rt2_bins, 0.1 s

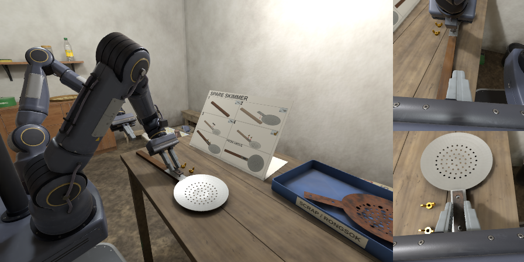R 385 -272 45, -4 -67 -74, -100 7 -1, 19. L 371 -20 101, -3 -82 -57, -100 4 0, 0. Base. Camera 10 -726 400, 69 63 -35, 66 -75 -3

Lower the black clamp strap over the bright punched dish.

0 128 128 128 128 128 128 233 128 128 128 128 128 128 255 128 128 128
